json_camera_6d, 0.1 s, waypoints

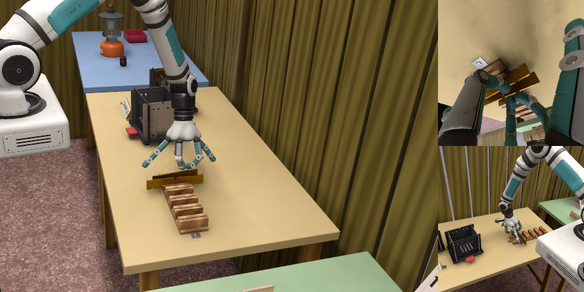R -106 68 1493, 0 99 15, 42 14 -90, 14, tips 0 -15 133, 112 -36 129, 8 12 133, -9 12 133, -113 -37 129. Base. Camera 1637, 7 -88 -47
{"arm": {"position": [-0.106, 0.068, 1.493], "rotation": [0.908, -0.068, 0.412, 0.418, 0.137, -0.898], "gripper": 0.014, "thumb": [0.000, -0.015, 0.133], "index": [0.112, -0.036, 0.129], "middle": [0.008, 0.012, 0.133], "ring": [-0.009, 0.012, 0.133], "little": [-0.113, -0.037, 0.129]}, "base": [0.000, 0.000, 0.000]}

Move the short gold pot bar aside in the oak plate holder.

{"arm": {"position": [-0.107, 0.070, 1.492], "rotation": [0.908, -0.068, 0.413, 0.418, 0.137, -0.898], "gripper": 0.014, "thumb": [0.000, -0.016, 0.133], "index": [0.113, -0.036, 0.129], "middle": [0.008, 0.012, 0.133], "ring": [-0.009, 0.013, 0.133], "little": [-0.112, -0.036, 0.130]}, "base": [0.000, 0.001, 0.000]}
